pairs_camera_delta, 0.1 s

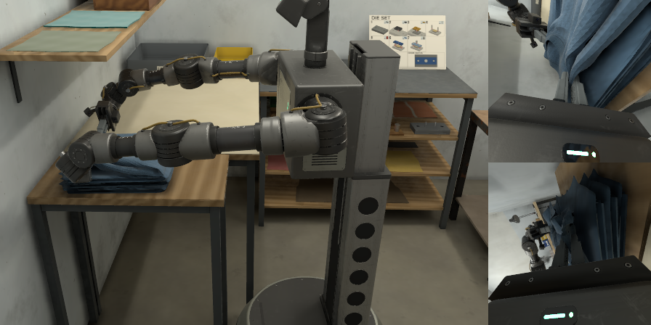R -499 -92 1753, -7 77 -63, 3 64 77, 7. L -491 -3 1575, -15 -5 99, 7 100 6, 8. Base. Camera 803, 0 -89 -45

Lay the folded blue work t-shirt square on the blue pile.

R: position x=-1 y=+7 z=+3 rotation rx=+0.0 ry=+1.5 rz=-1.8 grip=-2 | L: position x=-2 y=+8 z=+3 rotation rx=+0.4 ry=+0.0 rz=-2.3 grip=-3 | base forward=+0 left=+0 turn_left=+0.0
